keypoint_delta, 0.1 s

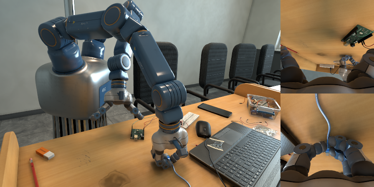R 115 368 419, 14 99 3, -97 15 -20, 3, tips 0 -11 108, 15 12 109, -16 16 110. L -66 315 559, 5 88 -48, 93 14 35, 115, tips 0 92 100, 15 -91 103, -15 -91 103. Camera 386, 2 35 94, 100 -6 0

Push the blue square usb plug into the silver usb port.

R492487503496501500504500502t500503498i500498499m501496498 L500499504498501494494501504t500500500i500499500m500499500
